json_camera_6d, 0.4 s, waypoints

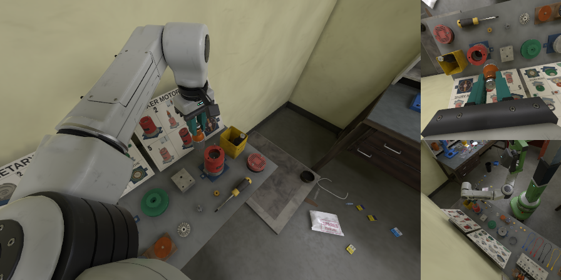R -40 -38 463, 0 61 79, -75 52 -41, 23. Base. Head -6 52. Camera 650, 0 -62 -79
{"arm": {"position": [-0.040, -0.038, 0.463], "rotation": [0.663, 0.591, -0.459, -0.748, 0.523, -0.408], "gripper": 0.023}, "base": [0.000, 0.000, 0.000], "head": [-0.104, 0.908]}

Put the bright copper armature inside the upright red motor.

{"arm": {"position": [0.016, -0.041, 0.497], "rotation": [0.663, 0.592, -0.458, -0.749, 0.524, -0.406], "gripper": 0.000}, "base": [0.000, 0.000, 0.000], "head": [-0.104, 0.908]}
